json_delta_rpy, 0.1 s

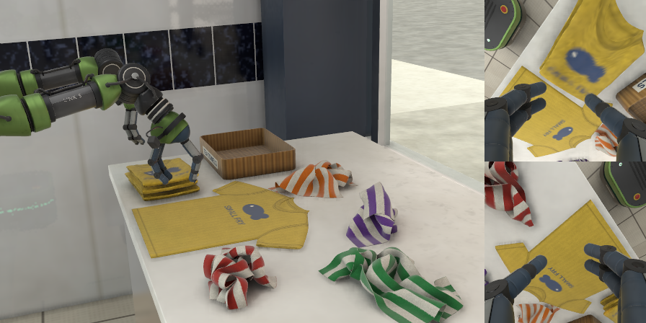R 582 -162 191, 11 5 -99, -81 58 -6, 47, tips 0 -32 145, 12 32 146, -12 32 146. L 574 255 184, 13 -8 -99, 79 60 6, 49, tips 0 34 146, 12 -32 146, -12 -32 146. Base. Camera 338 -1486 644, 27 91 -30, 95 -30 -5

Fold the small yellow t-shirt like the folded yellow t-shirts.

{"right": {"position": {"x": -5.5, "y": 1.3, "z": -12.6}, "rotation": {"roll": -0.7, "pitch": 0.5, "yaw": 3.0}, "grip": 0.40}, "left": {"position": {"x": -3.1, "y": -12.1, "z": -11.4}, "rotation": {"roll": 0.6, "pitch": 0.8, "yaw": -2.9}}}
